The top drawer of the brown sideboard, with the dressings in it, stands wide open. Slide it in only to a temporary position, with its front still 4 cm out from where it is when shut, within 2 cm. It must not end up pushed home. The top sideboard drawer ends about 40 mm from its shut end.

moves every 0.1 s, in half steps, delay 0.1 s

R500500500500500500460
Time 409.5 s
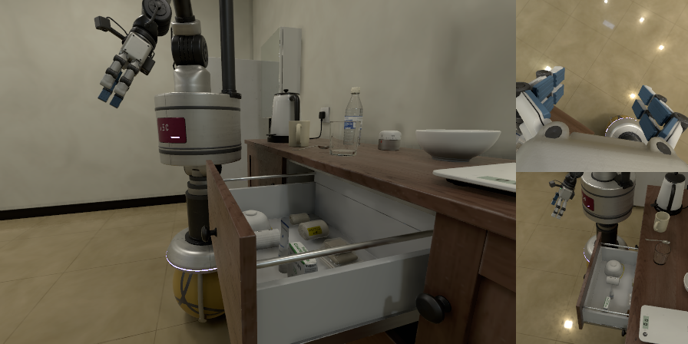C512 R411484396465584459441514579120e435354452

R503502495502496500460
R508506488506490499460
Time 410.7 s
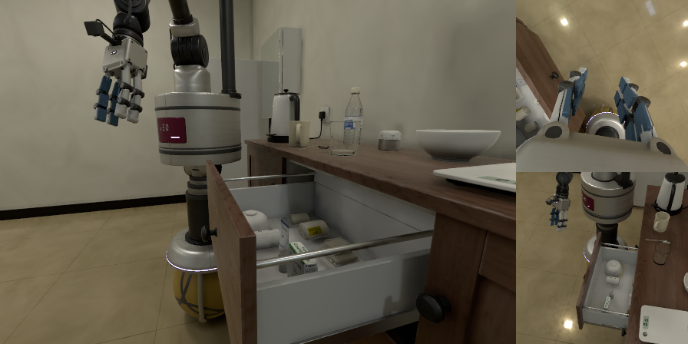C512 R424495382498594466407510536049e430362440

R527526474502462489460
R529526473498462490460
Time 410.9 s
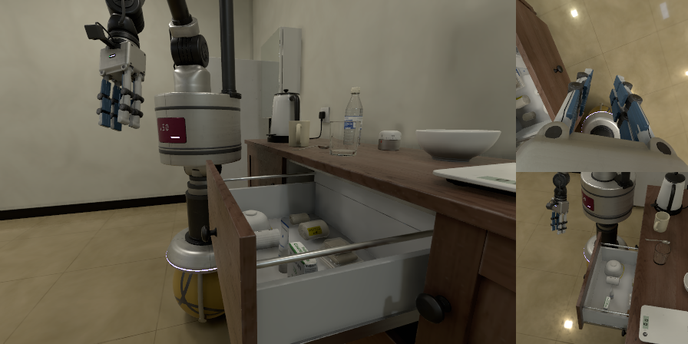C512 R427498379505594468404513523031e429364437

R529528473496462491500
R527528472496460491500
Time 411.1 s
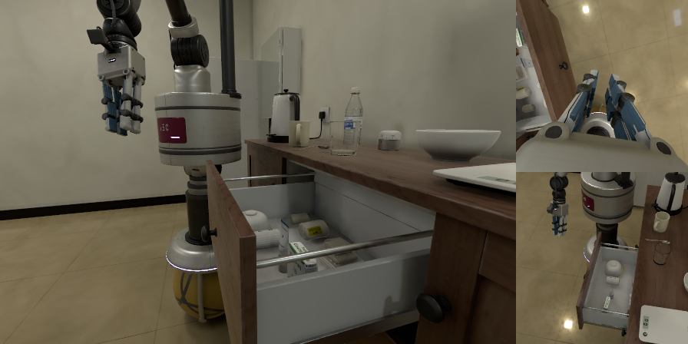C512 R430501377512594468402517511013e427367434

R525530474496460491500
R526532476494460491500
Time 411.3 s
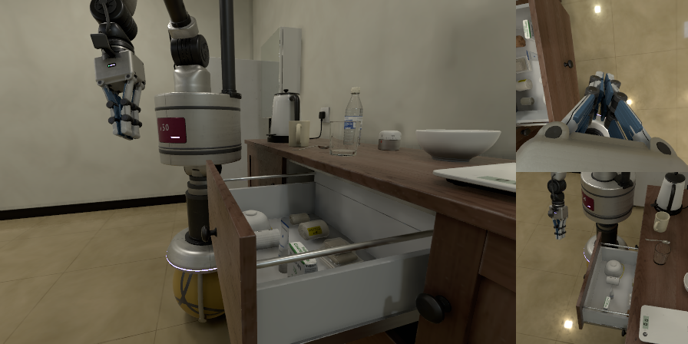C512 R432504374520593469402520497000e426371430

R528534478492462490500
R526534480490462490500
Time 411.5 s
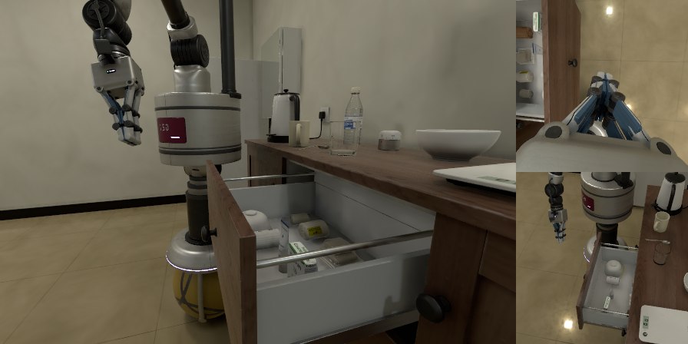C512 R435507372527591469404522483000e424375427

R524534480490462490500
R525532482488462490500
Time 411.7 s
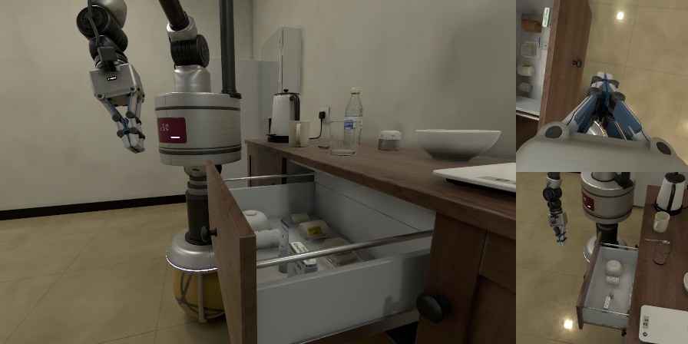C512 R437511370534589470408525470000e423379424

R527534482488462490500
R527534484486462491500
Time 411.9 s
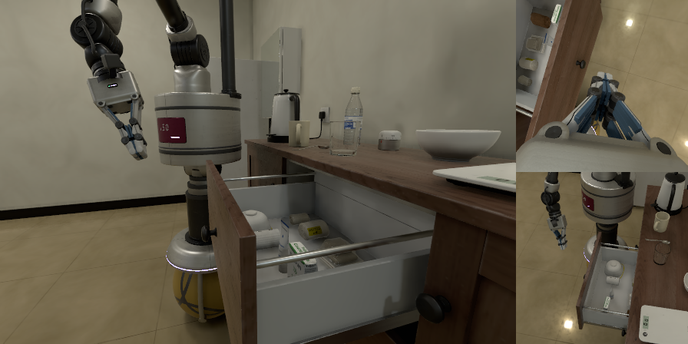C512 R440514368540587471413526457000e421384421

R525536484486464491500
R524534487485466489500
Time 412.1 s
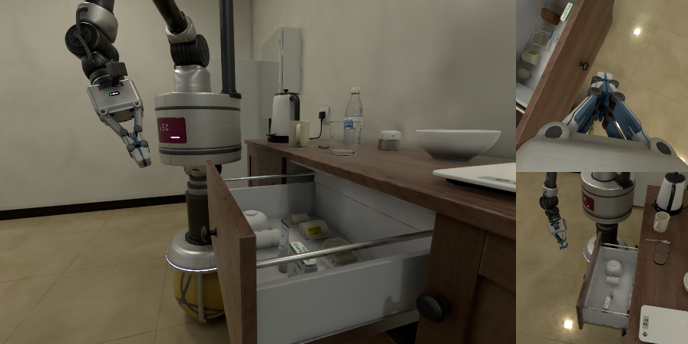C512 R443517366547584473420526445000e420389418

R524534489485464489500
R527534490483464489500
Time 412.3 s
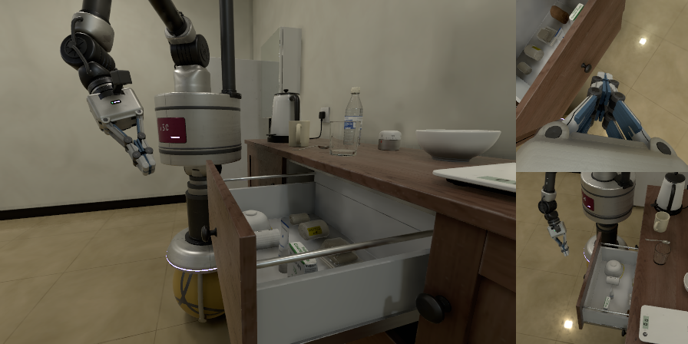C512 R445521365553581475429526435000e419395415

R527534492483466489500
R527534494483466489500
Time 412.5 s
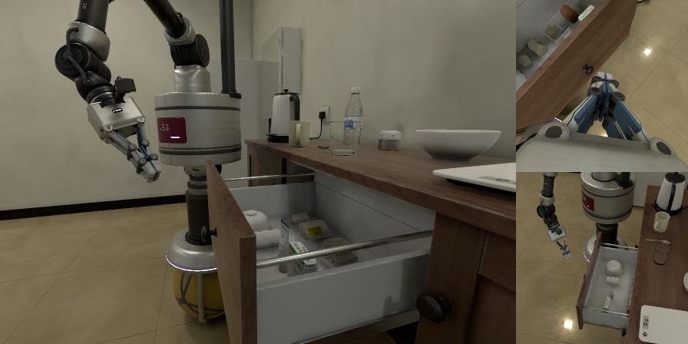C512 R448524364559578477438525425000e418400413

R527532494481466490500
R528532496481464490500
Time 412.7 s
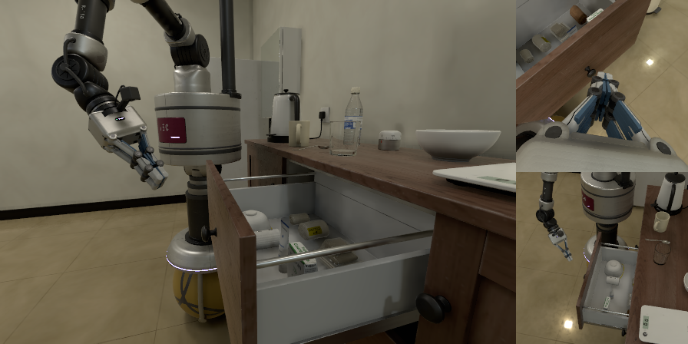C512 R450528364564574480449522417000e417406411

R528532496481466488500
R528532498483466487500
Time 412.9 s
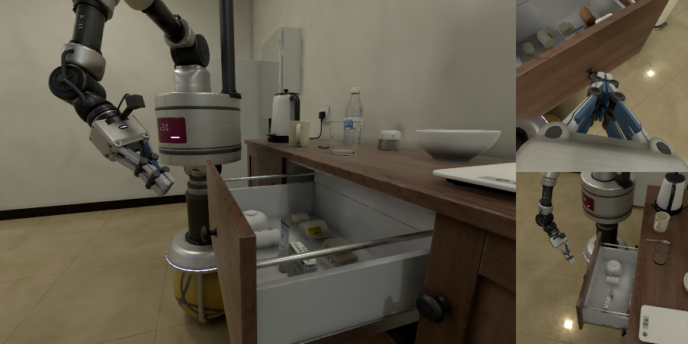C512 R453531363569571483460518410000e417412409

R528530498483466487500
R531528500481466488500
